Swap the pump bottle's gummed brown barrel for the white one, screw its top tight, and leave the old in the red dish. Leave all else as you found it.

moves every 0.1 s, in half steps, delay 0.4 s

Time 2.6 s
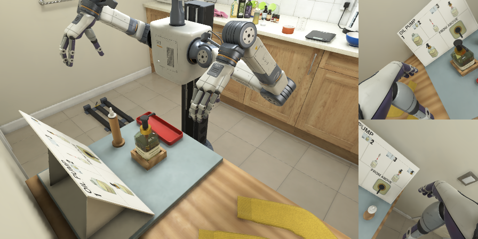C538 R418576434500600500430500428096t515488623i521606624m504606625r487607622l472604602e398554522 L518597391500600500570500572096t515512623i521394624m504394625r487393622l472396602e588606431

hold
B500505500
B500517500
B500533500
B500546500
B500554500
B500557500
B500553500
B500542500
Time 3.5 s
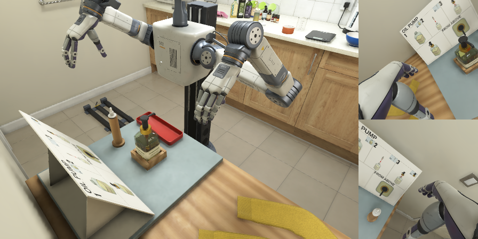C538 R423576429501600500430500428096t515488623i521606624m504606625r487607622l472604602e403554518 L523596385500600500570500572096t515512623i521394624m504394625r487393622l472396602e593606427

B500526500
B500511500
hold
hold
hold
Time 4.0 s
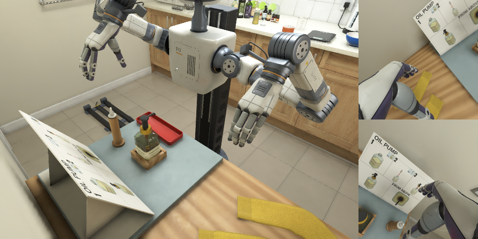C538 R444576409500600500431500428096t515488623i521606624m504606625r487607622l472604602e422554499 L544598366500600500570500572096t515512623i521394624m504394625r487393622l472396602e612606408

hold
hold
hold
hold
hold
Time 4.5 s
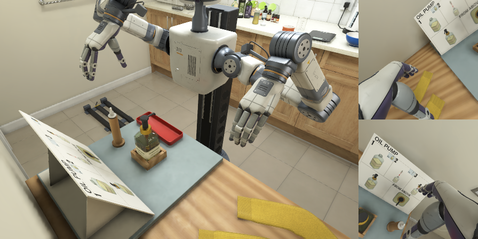C538 R443576409500600500430500428096t515488623i521606624m504606625r487607622l472604602e424554498 L543597366500600500570500572096t515512623i521394624m504394625r487393622l472396602e614606407

hold
hold
Rm500498500
Ri498500500m500481499r500489501l500498501
Ri496500500m500456485r500458494l502476507
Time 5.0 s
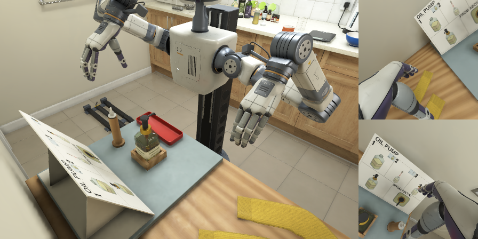C538 R443576409500600500430500428096t515488623i521606624m504606625r487607622l472604602e424554497 L544597366500600500570500572096t515512623i521394624m504394625r487393622l472396602e614606406

Ri495500500m502444462r502436467l506446496
Rm502458456r503448447l507438468
Ri498500500m502481468r502477454l504461454
Rr501497475l502488462
Rm500498493r500500493
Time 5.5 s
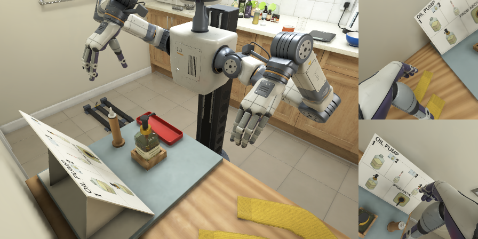C538 R443576409500600500430500428087t515488623i518605624m504574618r487579621l473590608e424554497 L544597366500600500570500572096t515512623i521394624m504394625r487393622l472396602e614606406

Rt500501500i500499500m500500495r500499497 Lt500499500i500501500m500501500r500501500l500501500
R504508502495500496500t500505501i500496501l500500498 L487500505500504500500t500489501i500512501m500512500r500512500l500509505
R507518505487502488500t500505501r500500499 L468502515500512500500i500513501l500508504
R511534509478504480500t500507502i500493502 L440502530500522500500t500485501i500513501m500512500r500512500
R514550512470504473500t500511502i500488502m500500498r500501498l501500498 L416502541500530500500t500487500i500512500m500512500r500512500l501510504
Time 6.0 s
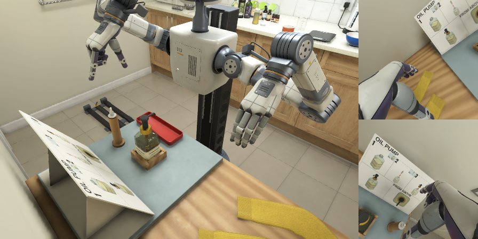C538 R443576409500600500430500428071t515488623i516605624m506543577r490540567l479539561e424554497 L544597365500600500570500572096t515512623i521394624m504394625r487393622l472396602e614606406

R518558514464504466500t500505501i500495501m500500499r500500499l501500499 L403502547500536500500t500487500i500512500m500512500r500512500l500513502
R520560515462506465500t500508501i500493501m500500498r500500498l501500498 L398504549500538500500t500489500i500510500m500512500r500512500
R522560515462506465500t499496499i499505499m500500501r500500501l500500501 L398504549499538502500t500495500i500504500m500505500r500505500l500503500
R524562514462506465500 L398504549501538503500t500497500i500503500m500504500r500504500l500501499e458400498
R523564512463506463500t500494499 L397504546501538503500t500497500i500503500m500501500l500501500
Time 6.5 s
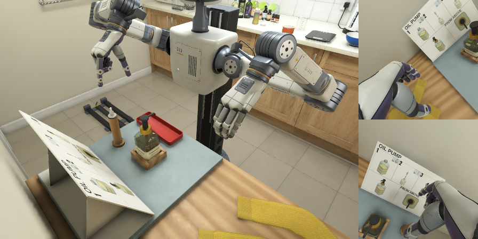C538 R447584410515597483429499430055t515498625i516594626m506544573r490540565l479539559e416560502 L531597372500600500581500559066t515494624i521414626m504411625r488411622l473409609e616596407

R523568512464504466500 L397506546501538503500t500489499i500507499m500504499
R523574507467504469500 L398504549501538503500t500496500i500502500m500502500
R526584500468504472500i500501500 L398504549501538503500t500502500i500498500m500501500
R523586490479502478500 L397504546499538502500
R519586480489502489500 L397504546499538502500m500499500
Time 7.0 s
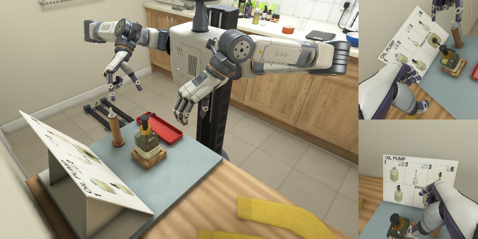C538 R454599412541578452424499434060t515496625i515597626m506544574r490540566l479539560e401578513 L505599384501600500596499529049t515485624i521422626m504420625r488420622l472418609e608567409

R514574477495500496500 L406516544501538503500
R510558480 L419536538501536503500
R505534487 L441548528501530503500
R502514494 L465548516499520502500
L485534509500512500500
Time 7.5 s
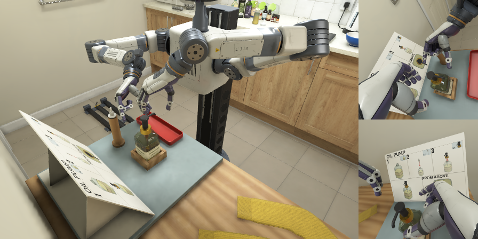C538 R460619410551559438423500436061t515495625i515599626m506544574r490540566l479539560e397602516 L479600396501600500600499496048t515485624i521422625m504421625r488420622l472419609e586552404

L496516505
R500500500
hold
hold
R503510497i500499500 L500510500
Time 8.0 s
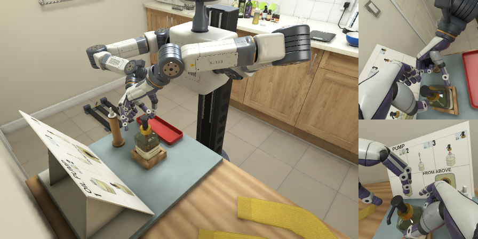C538 R461625408552558437423500436061t515495625i515599626m506544574r490540566l479539560e399608514 L468610401501600500597499477049t515485624i521421625m504421625r488420622l472419609e572554399

R507522494t500505501i500495501m500500499r500500499l500500499 L500522500
R510538491t500502500i500498500m500500501r500499500l501500500 L501538498
R512546487t500504501i500496501m501500500r500500499l500500499 L501546498499498502500
R514552486501502498500t500508501i501492501m500500497r500500498l500500498 L501552498
R514552486t500499500i500501500m500499500r500501500l500499500 L500550500t500495500i500505500m500505500r500505500l500504500
R513544488t500503500i500498500m500500499r500501500l501500500 L500542500502500501500
